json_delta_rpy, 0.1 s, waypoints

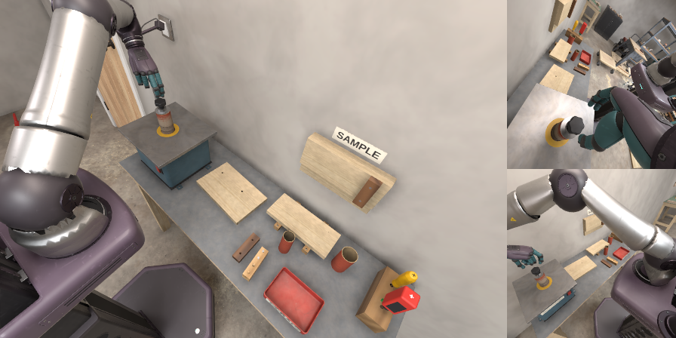R 499 323 401, 0 -1 -100, -33 -95 1, 58, tips 15 10 124, 24 84 126, 6 83 125, -10 40 66, -21 39 60. Base. Camera 96 -393 876, 54 35 -76, 61 -79 7

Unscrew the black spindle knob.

{"arm": {"position": {"x": 1.2, "y": 1.8, "z": -14.8}, "rotation": {"roll": 0.2, "pitch": -0.3, "yaw": 0.1}, "grip": 0.59, "thumb": {"thumb_x": 0.0, "thumb_y": 2.4, "thumb_z": 0.0}, "index": {"index_x": 0.0, "index_y": -2.6, "index_z": 0.0}, "middle": {"middle_x": 0.0, "middle_y": -2.6, "middle_z": 0.0}, "ring": {"ring_x": 0.0, "ring_y": 0.3, "ring_z": -0.1}, "little": {"little_x": -0.4, "little_y": 0.2, "little_z": 0.3}}, "base": {"forward": 0.0, "left": -0.3, "turn_left": 0.0}}
